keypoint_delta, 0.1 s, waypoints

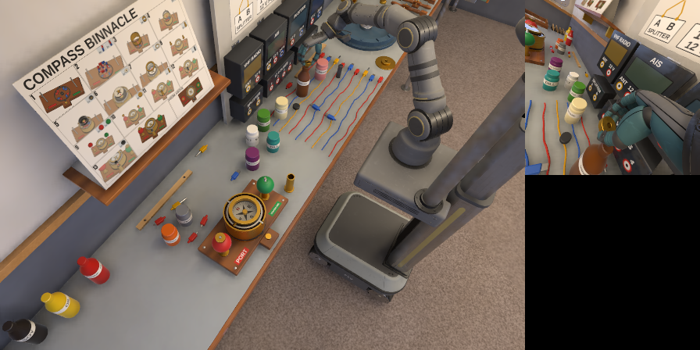R 183 884 1063, -14 95 -28, -98 -18 -11, 22, tips 13 21 104, 20 55 105, 6 56 105. Base. Camera 1069, 1 85 53, 100 -1 0

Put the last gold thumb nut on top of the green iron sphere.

R472508439481483462511485462t500514496i499494498m500492497 B500499500
